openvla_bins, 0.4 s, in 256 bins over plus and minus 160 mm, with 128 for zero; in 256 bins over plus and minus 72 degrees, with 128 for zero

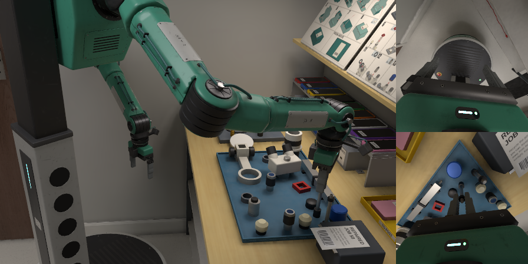R 336 147 1067, -3 91 41, -49 35 -80, 15. L -234 157 1624, -2 90 43, 68 33 -66, 110. Base. Camera 1494, 2 -90 -43

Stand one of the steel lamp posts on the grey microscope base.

128 80 119 128 128 128 0 128 128 128 128 128 128 255 128 128 128
